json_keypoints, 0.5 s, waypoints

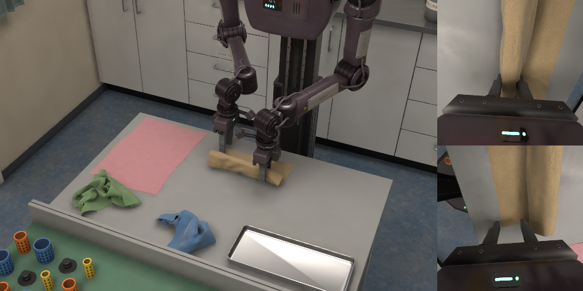R 312 -116 871, 11 0 -99, 99 -1 11, 44. L 382 53 855, 0 0 -100, -100 1 0, 31. Base. Camera 1699 501 2069, -71 -33 -62, -41 91 -1
{"right": {"points": [298.9, -116.6, 990.5, 279.7, -115.9, 867.7, 343.7, -116.8, 874.6]}, "left": {"points": [382.6, 53.2, 975.3, 357.0, 53.5, 855.3, 407.8, 53.2, 855.3]}, "base": [0.0, 0.0, 0.000]}

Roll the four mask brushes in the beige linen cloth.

{"right": {"points": [299.7, -116.1, 974.8, 283.2, -115.8, 852.3, 341.3, -116.6, 858.5]}, "left": {"points": [382.9, 53.0, 975.1, 358.4, 53.3, 855.1, 407.0, 52.9, 855.0]}, "base": [0.1, 0.1, 0.000]}
